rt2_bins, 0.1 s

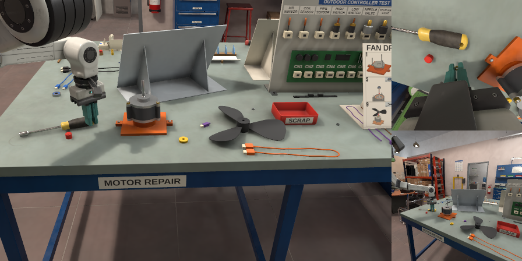R 725 133 928, 0 0 -100, 80 -61 0, 9. Base. Camera -205 -300 1479, 86 9 -51, 13 -99 4

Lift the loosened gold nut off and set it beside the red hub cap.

0 128 128 122 128 128 128 255 128 128 128
